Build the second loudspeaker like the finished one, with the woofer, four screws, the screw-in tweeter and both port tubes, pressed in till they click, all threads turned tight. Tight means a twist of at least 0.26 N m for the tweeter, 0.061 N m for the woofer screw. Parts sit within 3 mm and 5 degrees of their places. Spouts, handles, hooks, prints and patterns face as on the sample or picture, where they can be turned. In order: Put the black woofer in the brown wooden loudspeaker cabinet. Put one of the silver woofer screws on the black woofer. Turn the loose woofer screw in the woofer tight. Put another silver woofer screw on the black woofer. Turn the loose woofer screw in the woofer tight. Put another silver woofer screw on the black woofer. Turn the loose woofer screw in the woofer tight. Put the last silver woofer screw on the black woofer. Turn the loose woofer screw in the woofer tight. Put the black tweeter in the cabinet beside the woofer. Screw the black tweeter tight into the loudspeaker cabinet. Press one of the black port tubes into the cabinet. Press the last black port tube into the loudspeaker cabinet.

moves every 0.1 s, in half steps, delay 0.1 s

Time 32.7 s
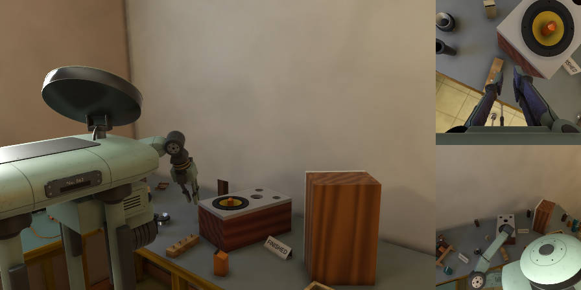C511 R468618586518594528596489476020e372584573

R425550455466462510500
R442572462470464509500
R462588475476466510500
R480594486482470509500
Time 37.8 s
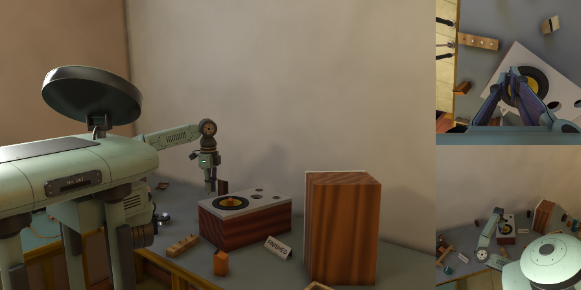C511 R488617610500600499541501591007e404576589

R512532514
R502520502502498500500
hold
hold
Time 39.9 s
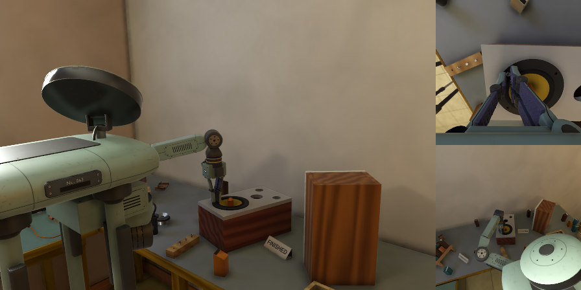C511 R492628614500600500590500544007e406586594

R494504501500612500500
R493504503500612500500e494496497
R495504503500610502500
R495504505500610502500e498496498
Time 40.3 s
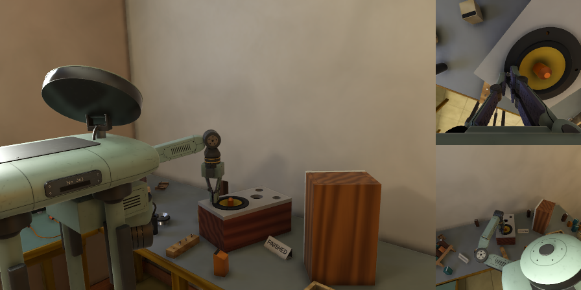C511 R491628614501600500592499462007e405588594

R497504506500612500500e496496497
R497504506500612500500
R499504508500612500500e500502500
R499504508500610500500e500500500
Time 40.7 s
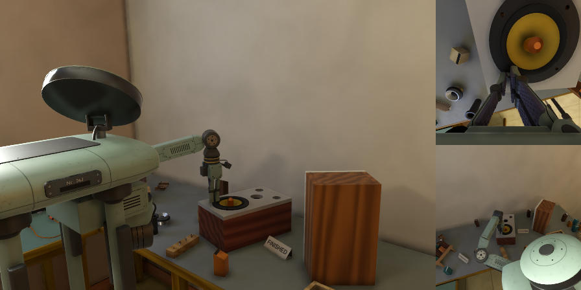C511 R490628614500600500533500406007e405589595

R501504506502610500500e502498500
R501504506500612500500e502498500
R503504507500612500500
R503504507500612500500e504498501
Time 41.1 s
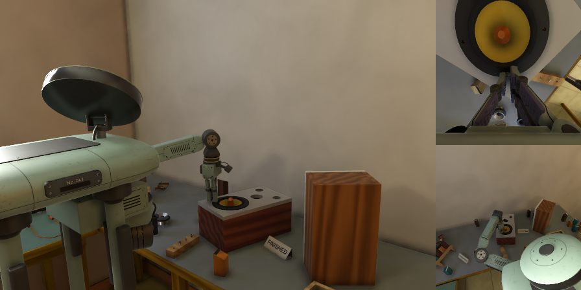C511 R490628616500600500453500412007e405588594

R505504505500612500500
R506504503502612500500e506504503
R506504503502612500500e504492499
R506504501502612500500
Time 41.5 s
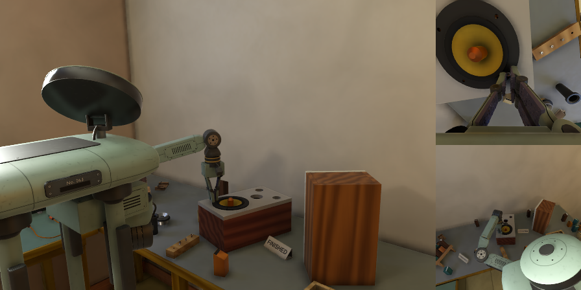C511 R491628616500600500403500475007e406589595

R506504501500612500500e506500501
R506504499500614500500e504494499
R505504497502612500500
R505504497500604500510
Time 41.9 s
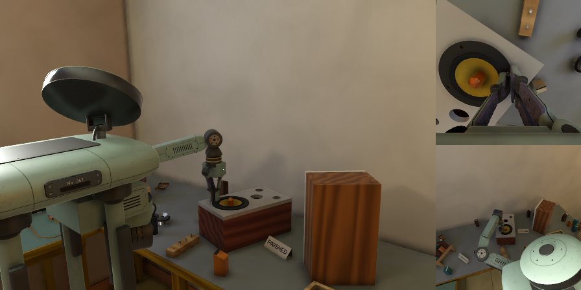C511 R492628616500600500417500556006e407588595

R502504498500566500507
R500504500500524500500
R500506500
R500502500500492500500
